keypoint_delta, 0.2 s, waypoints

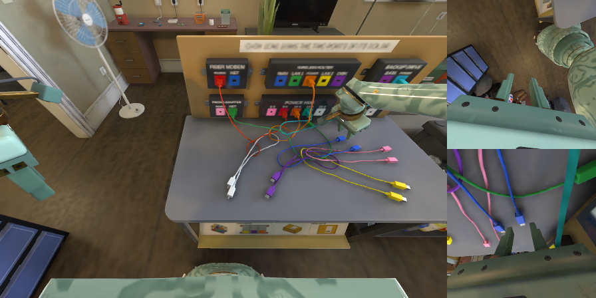R 475 430 429, 47 87 14, -29 1 96, 34. L -317 244 118, -12 98 -17, 81 0 -58, 34. Base. Head 0 51. Camera 477, 0 78 63, 100 0 0

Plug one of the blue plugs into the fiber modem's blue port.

R503521500501499503499499502 L500500500 B500500500 E500500
